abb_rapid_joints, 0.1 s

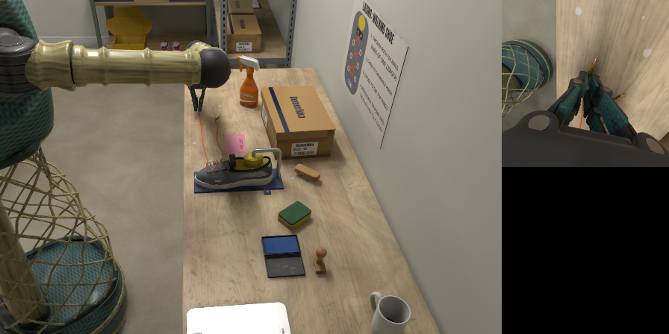R joints 84 31 74 94 -94 -78 -164, 738 -82 47, -8 -8 -99, 74 -67 -1, 6. Torso joints 781. Base. Camera -181 -1414 1032, 53 57 -63, 75 -66 4
MoveAbsJ [84.4,30.9,73.9,94.1,-94.3,-77.6,-163.8], vmax, fine, tool0;
g_MoveTo 6.0;
Set_torso [781.5];
Set_base [0.0,0.0,0.0];

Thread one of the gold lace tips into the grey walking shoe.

MoveAbsJ [84.8,29.1,74.3,92.1,-93.1,-78.1,-162.7], vmax, fine, tool0;
g_MoveTo 0.0;
Set_base [-0.1,0.0,0.0];
